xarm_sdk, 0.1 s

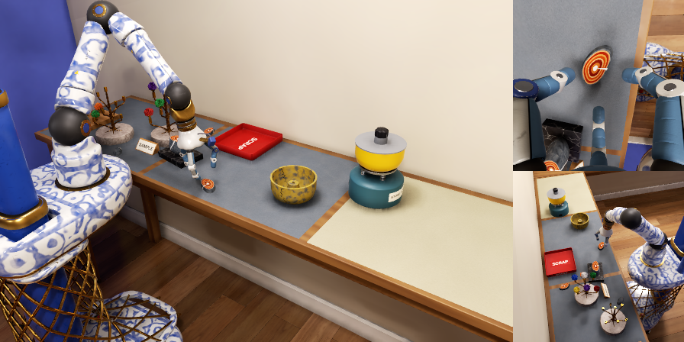R 295 -265 920, 11 -13 -99, -79 60 -17, 66, tips 0 -41 147, 35 21 147, -35 21 146. Base. Camera -694 -1073 1631, 74 45 -50, 50 -86 -3
arm.set_servo_cartesian([295.2, -264.9, 920.4, -170.4, -1.8, -127.5])
arm.set_gripper_position(394)
arm.move_thumb(0.0, -41.1, 146.7)
arm.move_index(35.4, 20.8, 146.5)
arm.move_middle(-35.0, 20.6, 146.4)
base.move(0.0, 0.0, 0.0)

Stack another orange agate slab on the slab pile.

arm.set_servo_cartesian([301.3, -272.6, 893.2, -177.7, -0.3, -127.3])
arm.set_gripper_position(356)
arm.move_thumb(0.0, -37.1, 146.7)
arm.move_index(32.5, 18.3, 146.5)
arm.move_middle(-32.0, 18.1, 146.4)
base.move(0.0, 0.1, 0.0)
